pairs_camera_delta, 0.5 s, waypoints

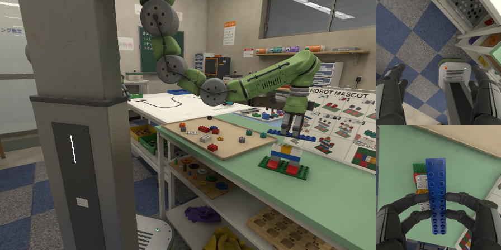R 380 40 731, -2 95 30, 59 -24 77, 26, tips 18 -22 130, 18 20 130, -18 20 130, -18 -21 130. L -428 -157 1190, -2 95 30, 96 9 -25, 126, tips 18 74 147, 18 -74 147, -18 -74 147, -18 74 147. Base. Camera 369, 1 -95 -30

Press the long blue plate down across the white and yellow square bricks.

R: position x=-20 y=+20 z=-22 rotation rx=-0.1 ry=+0.9 rz=-0.1 grip=-4 thumb thumb_x=+0 thumb_y=+0 thumb_z=+0 index index_x=+0 index_y=-3 index_z=-1 middle middle_x=+0 middle_y=-4 middle_z=-2 ring ring_x=+0 ring_y=+5 ring_z=-2 | L: position x=+0 y=+0 z=+0 rotation rx=+0.0 ry=+0.0 rz=-0.1 | base forward=+0 left=+0 turn_left=+0.0
